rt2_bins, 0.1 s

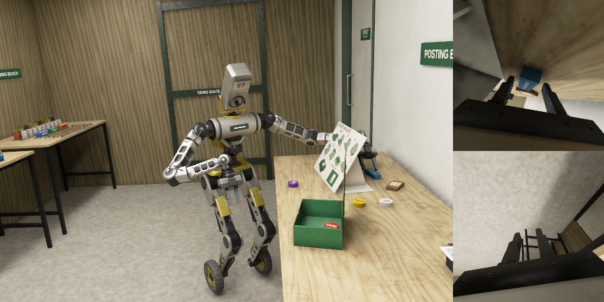R 402 -215 785, 37 -3 -93, 9 100 0, 30. L 551 536 832, 66 -36 -66, 38 92 -13, 57. Base. Camera 1884 -953 1476, -87 42 -25, 45 89 -8

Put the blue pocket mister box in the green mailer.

0 128 128 128 128 128 128 185 128 128 127 128 128 128 123 128 128 128
